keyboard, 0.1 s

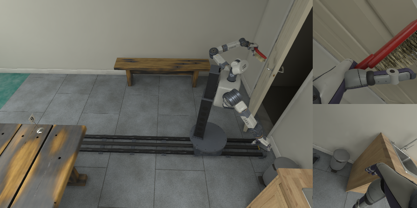R 833 1352 872, 0 100 0, 95 0 -33, 96, tips 15 -12 123, 21 106 124, 4 106 125, -13 107 122, -28 104 102. L 1108 1133 1968, 45 89 10, -89 46 -8, 28, tips 113 7 64, 18 -35 72, 4 -36 68, -7 -33 64, -20 -31 62. Base. Camera 1523, -1 71 71, 100 1 0

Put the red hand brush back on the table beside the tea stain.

L> x1 B -10 -3 -2.2
